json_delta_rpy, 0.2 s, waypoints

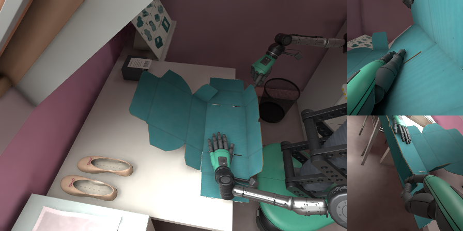R 349 -254 749, 3 4 -100, 65 76 5, 0, tips 33 78 95, 28 110 122, 5 40 64, -10 38 59, -22 38 54. L 496 134 646, 7 -42 -90, -12 90 -43, 30, tips 56 -104 75, 27 -144 96, 4 -154 101, -18 -145 97, -40 -122 86. Base. Camera 595 624 1539, 13 -61 -78, -98 -18 -2

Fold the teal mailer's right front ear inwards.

{"right": {"position": {"x": 39.7, "y": 6.2, "z": 7.1}, "rotation": {"roll": -2.2, "pitch": 0.3, "yaw": 3.1}, "thumb": {"thumb_x": 0.4, "thumb_y": 0.4, "thumb_z": -0.1}, "index": {"index_x": -0.4, "index_y": 0.6, "index_z": -0.2}, "middle": {"middle_x": 0.0, "middle_y": 0.0, "middle_z": -0.1}, "ring": {"ring_x": -0.1, "ring_y": 0.1, "ring_z": 0.0}, "little": {"little_x": 0.1, "little_y": -0.2, "little_z": 0.5}}, "left": {"position": {"x": -3.4, "y": 3.7, "z": -16.1}, "rotation": {"roll": 3.5, "pitch": 0.8, "yaw": 0.0}, "grip": 0.16, "thumb": {"thumb_x": 1.6, "thumb_y": 1.2, "thumb_z": 1.3}, "index": {"index_x": -0.6, "index_y": 9.9, "index_z": 9.9}, "middle": {"middle_x": -0.6, "middle_y": 11.4, "middle_z": 11.9}, "ring": {"ring_x": 1.1, "ring_y": 3.9, "ring_z": 4.4}, "little": {"little_x": 0.0, "little_y": -1.0, "little_z": -1.0}}, "base": {"forward": 0.0, "left": 0.1, "turn_left": 0.0}}
